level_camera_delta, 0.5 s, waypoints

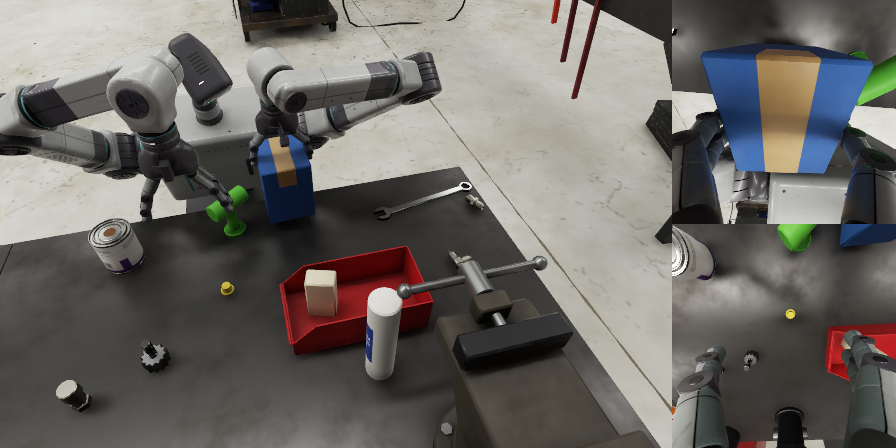R -293 524 569, 0 100 0, 98 0 22, 126, tips 0 -75 146, 12 74 147, -12 74 147. L -151 595 827, -5 98 20, -97 0 -25, 113, tips 0 65 147, 12 -65 147, -12 -65 147. Camera 1674, -2 71 70, 100 3 0

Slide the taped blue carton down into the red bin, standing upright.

R501500500500500500500 L579433477500470500485t500482502i500516502m500516502
